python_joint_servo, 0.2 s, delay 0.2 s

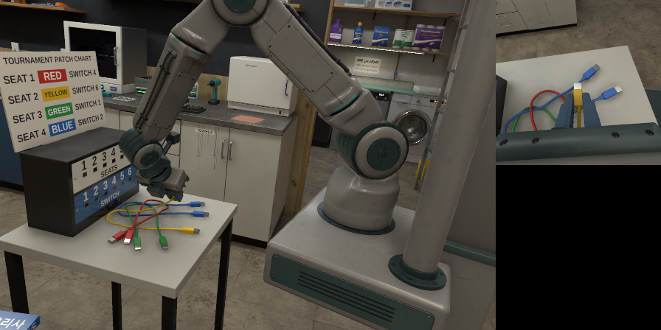R joints -35 44 -8 112 -46 50 -33, 497 76 55, 12 -65 -75, -98 -18 0, 13. Torso joints 544. Base. Camera -46 743 453, 43 -84 -33, -87 -48 10
arm.servo_j([-0.607, 0.760, -0.139, 1.961, -0.811, 0.869, -0.582])
arm.gripper.move(0.013)
torso.move(0.544)
base.move(0.000, 0.000, 0.000)

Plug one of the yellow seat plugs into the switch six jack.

arm.servo_j([-0.705, 0.693, -0.281, 2.157, -1.367, 0.543, -0.509])
arm.gripper.move(0.000)
